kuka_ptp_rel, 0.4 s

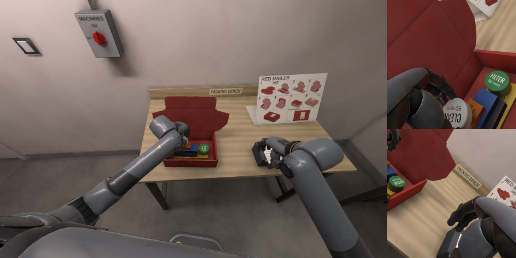R joints -10 35 -12 137 24 -78 17, 453 -232 206, 0 0 -100, 97 26 0, 61, tips 16 8 124, 27 85 125, 6 85 124, -16 86 121. L joints 11 27 -33 110 14 -68 25, 546 125 127, 0 1 -100, -95 31 0, 48, tips 15 -14 123, 26 -78 125, 6 -79 125, -15 -72 121. Torso joints 771. Base. Head 8 50. Camera 127 11 722, 64 9 -77, 14 -99 0

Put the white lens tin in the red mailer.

R: GRIP(61.8)
L: PTP_REL {A1 6.82, A2 -10.05, A3 -7.11, A4 -10.21, A5 -7.87, A6 -0.27, A7 6.30}
L: GRIP(32.9)
